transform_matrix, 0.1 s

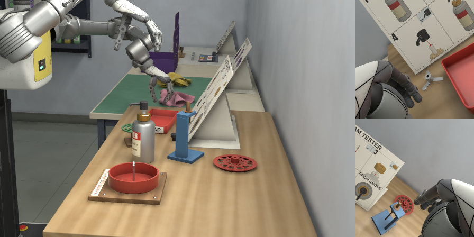R 524 -331 362, 0 0 -100, 100 1 0, 104, tips 9 -10 133, 25 112 135, 7 113 135, -11 113 131. L 562 207 59, 0 0 -100, -100 0 0, 27, tips 15 -29 134, 25 -72 135, 6 -72 135, -11 -73 131. Base. Camera 702 -1806 577, -3 96 -29, 100 4 3
right matrix: -0.007 1.000 0.001 0.524 1.000 0.007 0.003 -0.331 0.003 0.001 -1.000 0.362; gripper: 0.104; thumb: 0.009 -0.010 0.133; index: 0.025 0.112 0.135; middle: 0.007 0.113 0.135; ring: -0.011 0.113 0.131
left matrix: 0.000 -1.000 -0.002 0.562 -1.000 0.000 0.001 0.207 -0.001 0.002 -1.000 0.059; gripper: 0.027; thumb: 0.015 -0.029 0.134; index: 0.025 -0.072 0.135; middle: 0.006 -0.072 0.135; ring: -0.011 -0.073 0.131
base: 0.000 0.000 0.000

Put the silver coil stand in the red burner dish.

left matrix: 0.035 -0.999 -0.003 0.564 -0.999 -0.035 0.002 0.207 -0.002 0.003 -1.000 0.072; thumb: 0.015 -0.029 0.135; index: 0.025 -0.072 0.136
